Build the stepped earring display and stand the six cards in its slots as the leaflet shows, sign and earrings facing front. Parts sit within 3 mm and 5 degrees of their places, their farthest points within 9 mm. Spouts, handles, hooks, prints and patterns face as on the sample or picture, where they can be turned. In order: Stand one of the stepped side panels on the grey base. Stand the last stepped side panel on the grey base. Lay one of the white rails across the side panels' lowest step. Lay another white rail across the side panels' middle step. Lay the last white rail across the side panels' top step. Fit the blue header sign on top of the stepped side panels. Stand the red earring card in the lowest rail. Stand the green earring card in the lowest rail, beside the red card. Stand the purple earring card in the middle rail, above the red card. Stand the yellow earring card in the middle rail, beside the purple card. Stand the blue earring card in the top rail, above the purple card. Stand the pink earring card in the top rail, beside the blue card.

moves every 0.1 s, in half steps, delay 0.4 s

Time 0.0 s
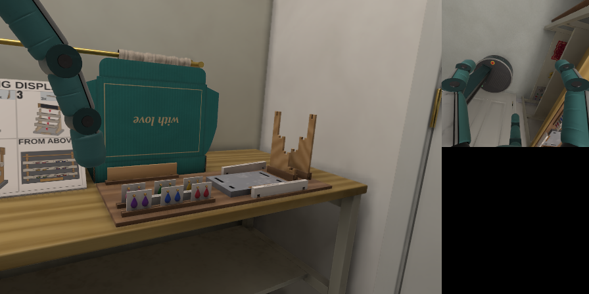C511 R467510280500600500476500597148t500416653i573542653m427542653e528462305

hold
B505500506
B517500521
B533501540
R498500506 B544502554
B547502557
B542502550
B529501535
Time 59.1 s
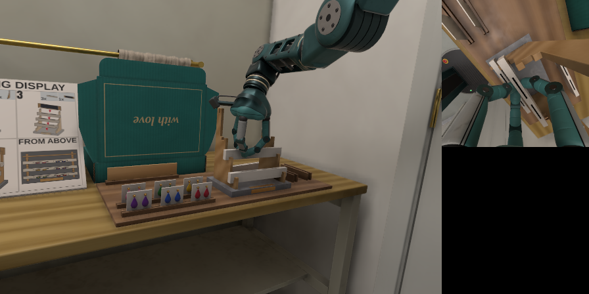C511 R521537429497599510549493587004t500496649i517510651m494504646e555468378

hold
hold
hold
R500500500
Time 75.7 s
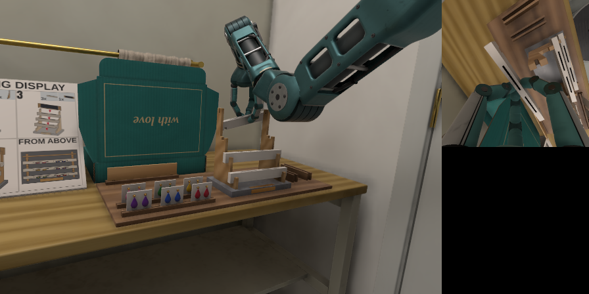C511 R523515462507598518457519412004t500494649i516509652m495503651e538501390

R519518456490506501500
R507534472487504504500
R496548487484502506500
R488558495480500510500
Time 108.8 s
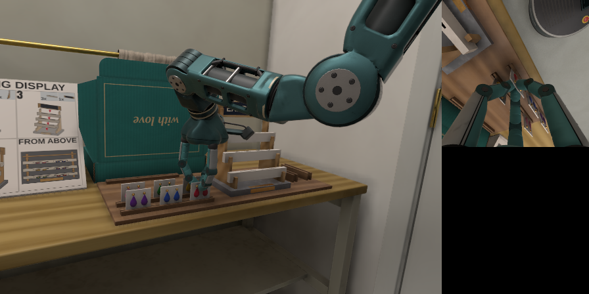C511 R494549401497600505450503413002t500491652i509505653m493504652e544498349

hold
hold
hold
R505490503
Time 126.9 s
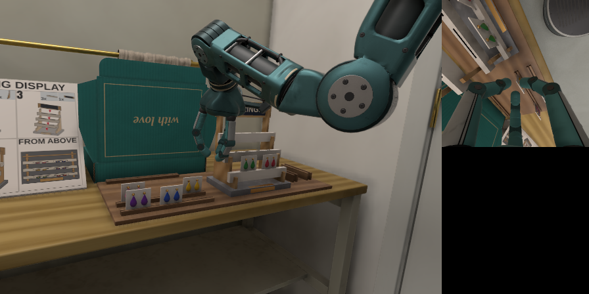C511 R499534409492598516451510414019t500483652i515509653m484509652e549499349

R418520442492500497500
R426522448492500497500
R444522459493500498500
R460520471
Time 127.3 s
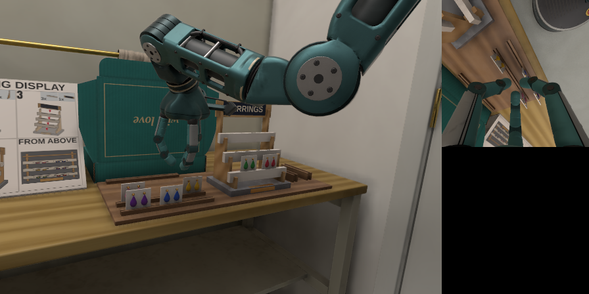C511 R482537396495599510451506413019t500483652i515509653m484509652e536495348

R477516483497500500500
R489512494
hold
hold
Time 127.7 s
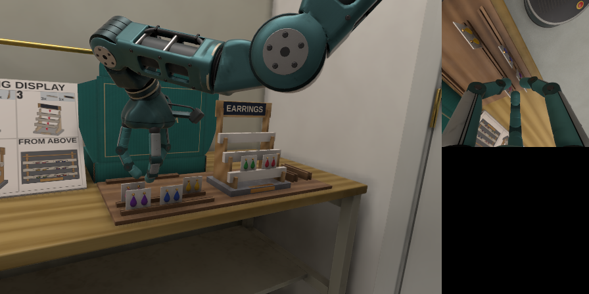C511 R468542385498600505451504413019t500483652i515509653m484509652e524488347

hold
hold
hold
R500514500
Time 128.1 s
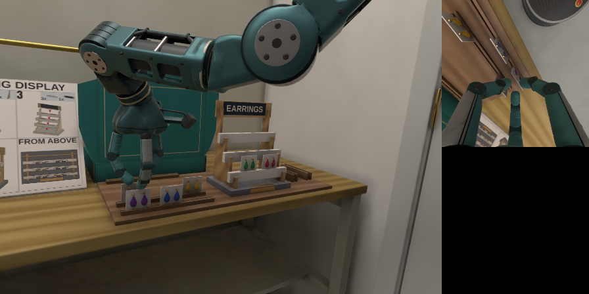C511 R465544384498600505451503413019t500483652i515509653m484509652e521485347

R503526500t500502500i498499499m502499500
R503530500i495497498m503498499
R500524500t500501501i499499500m501499500
R500514500t500501500i497498499m503498499
R500504500t500500501i501501501m500500501
hold
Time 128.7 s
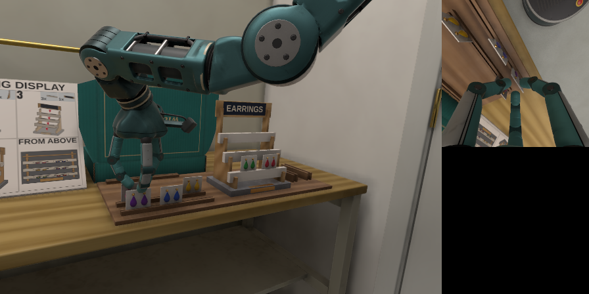C511 R466547384498600505451503413018t500483652i515509653m485509652e521486347

Rt500503500i499499501m501499501
Rt500506500i496498500m504497500
Rm505497500
Rt500506500i495497500m505497500
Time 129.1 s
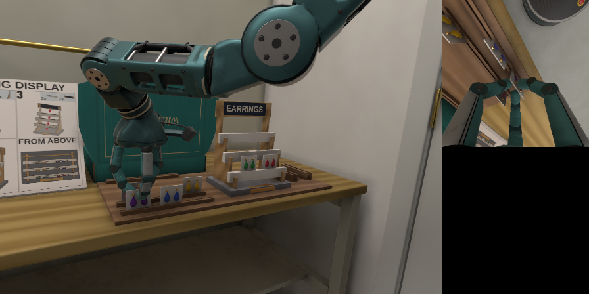C511 R466550384498600505451503413014t500484653i513507652m487508653e521486347

Rt500506500i495497500m505497500
Rt500501499i500500499m503498499
Rt500504497i495497496m505497496
Rt500505496i493496495m506496495
R500500500m505497497
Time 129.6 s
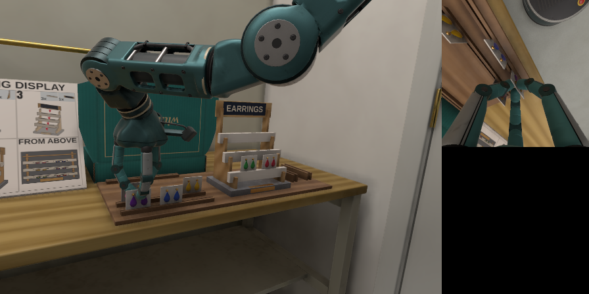C511 R466550384498600505451503413006t500489653i510506653m490506653e521485347

R500492500t500504498
R500486500i494496497
R500482500
R500482500
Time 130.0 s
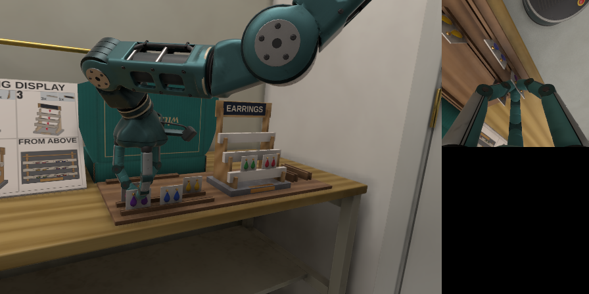C511 R466550384498600505451503413002t500492652i509505652m493504652e521485347

R500488500
R500494500
hold
hold
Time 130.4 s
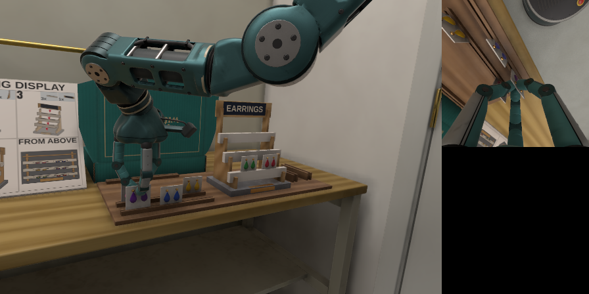C511 R466547384498600505451503413002t500492652i509505652m493504652e521486347

hold
R503490503
R507478507
R517464519
R529454536
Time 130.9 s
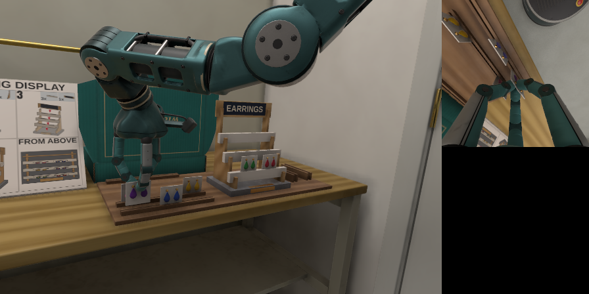C511 R466546384498600505451503413002t500492652i509505652m493504652e521486347

R547450555497500500500
R559452568
R568458576i494496497m505499498
R571462579499500499500i494496497m505499498
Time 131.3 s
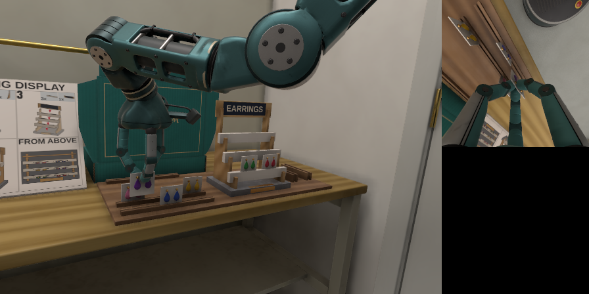C511 R468540387498600505451503413002t500492652i509505652m493504652e523487348

R575470578i494496497m505499498
R575472575499500499500i494496496m505499497
R581476572i494496496m505499497
R583478571499500499500i494496497m505499498
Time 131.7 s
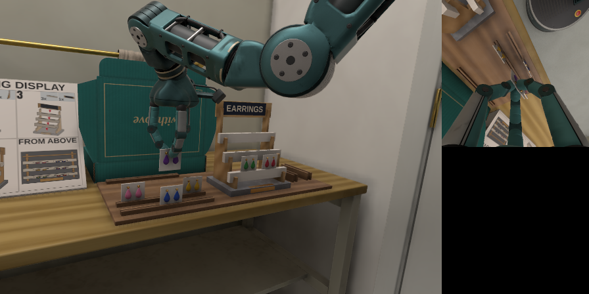C511 R480531401497600503451501413002t500492652i509505652m493504652e529489353

R586482568i494496497m505499498
R587484567499502499500i494496497m505499498
R592488563497500497500i494495497m505499498
R592488560m505499498
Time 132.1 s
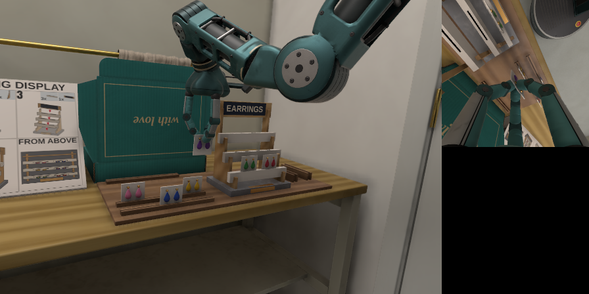C511 R497525416498600502451500413002t500492652i509505652m493504652e536491360

R589494554m505499498
R584498551500502497500t501503499i493495496m505499498
R569506540i493495496m505499498
R549510531i493495496m505499498
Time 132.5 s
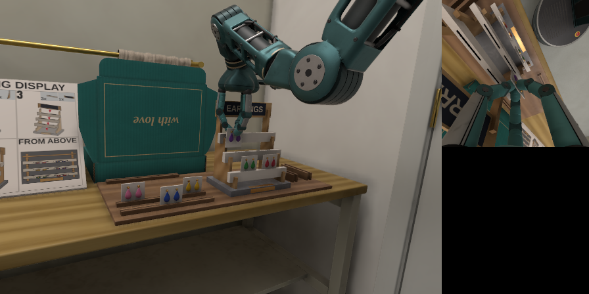C511 R515522430499600499451499413002t500492652i509505652m492504652e543491367

R527514516500500500500i494495496m505499498
R511512506i494495496m505499498
R503506500i494495496m505499498
R500502500i494495496m505499498
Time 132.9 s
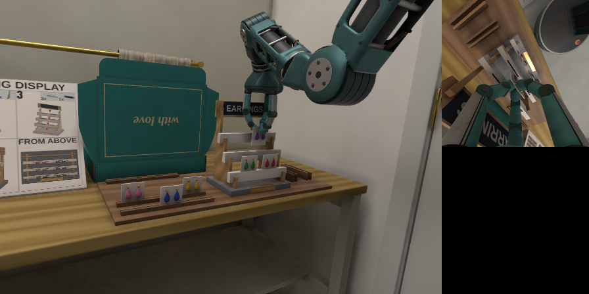C511 R531522440500600499450499413002t500492653i509505653m492504652e550491371

R500500500i494495496m505499498
Ri494495496m504500498
Ri494495496m504500498
Ri494495496m504500498
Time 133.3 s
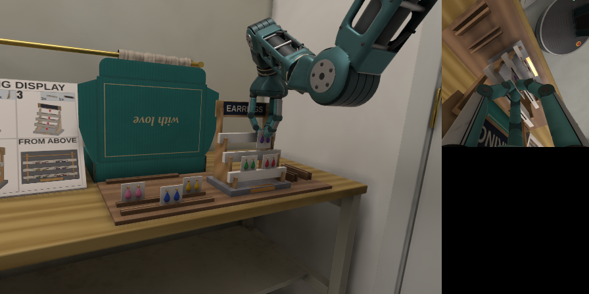C511 R534524441500600499450499413002t500492653i509505652m493504653e552492372

Ri494495496m505500498
Ri494495496m505500498
Ri494495496m505500498
R500504500501500499500i494495496m505500498
R499506499i494495496m505500498
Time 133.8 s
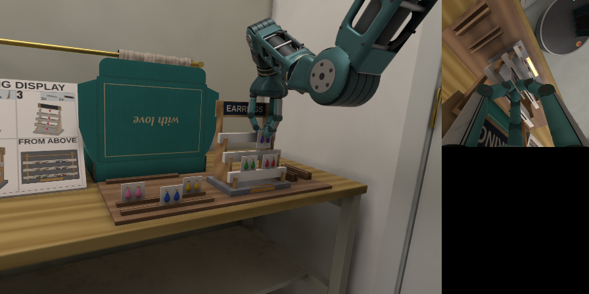C511 R534524441500600499450499413002t500492653i509505652m492504652e552492372

R499510499500500497500i494495496m505500498
R500512500501500499500i494495496m504500498
R500510500511500506500i494495497m504500498
R501510499523500514500i494495497m504500498
R502510496530500519500t501504498i494495497m504500499
